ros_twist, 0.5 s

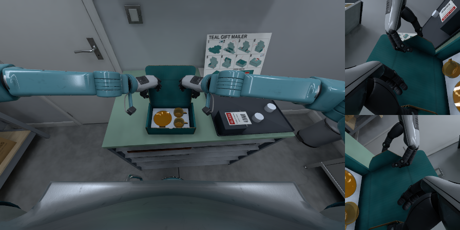R 497 -71 205, 41 -1 -91, 58 78 25, 42, tips 15 15 124, 21 72 125, 4 72 125. L 497 93 204, 40 1 -92, -58 78 -24, 41, tips 15 -16 125, 21 -72 125, 4 -72 125. Base. Head 0 56. Camera 116 0 584, 56 0 -83, 0 -100 0

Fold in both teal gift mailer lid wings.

right_twist: {linear: {x: -0.005, y: -0.047, z: 0.007}, angular: {x: -0.04, y: 0.00, z: 0.09}}
right_gripper: {position: 0.008}
right_thumb: {thumb_x: 0.003, thumb_y: 0.047, thumb_z: -0.008}
right_index: {index_x: 0.000, index_y: -0.024, index_z: -0.006}
right_middle: {middle_x: 0.000, middle_y: -0.010, middle_z: -0.004}
left_twist: {linear: {x: -0.004, y: 0.047, z: 0.007}, angular: {x: 0.04, y: 0.00, z: -0.09}}
left_gripper: {position: 0.007}
left_thumb: {thumb_x: 0.002, thumb_y: -0.049, thumb_z: -0.007}
left_index: {index_x: 0.000, index_y: 0.025, index_z: -0.006}
left_middle: {middle_x: 0.000, middle_y: 0.010, middle_z: -0.003}
cmd_vel: {linear: {x: 0.000, y: 0.000}, angular: {z: 0.000}}
head: {pan: 0.00, tilt: 0.00}
